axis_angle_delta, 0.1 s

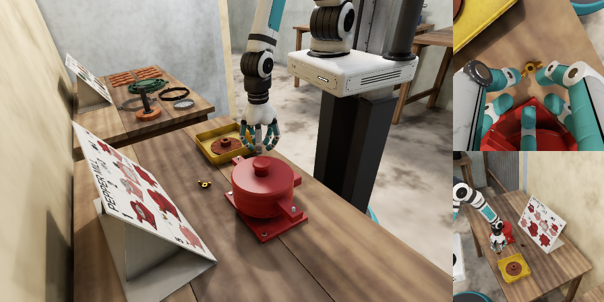R 409 180 86, 0 0 -100, -16 99 0, 38, tips 0 -27 147, 25 -8 146, 16 22 146, -16 22 146, -25 -8 146. Camera 675 816 517, -20 -82 -54, -95 30 -10

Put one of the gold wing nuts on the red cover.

position: -0.1 -0.4 -2.1; rotation: -0.24 -0.21 0.95 1.6; gripper: 3.8; thumb: 0.0 0.0 0.1; index: 0.1 0.0 0.0; middle: 0.0 0.0 0.0; ring: -0.1 0.0 0.0; little: -0.1 0.0 0.0
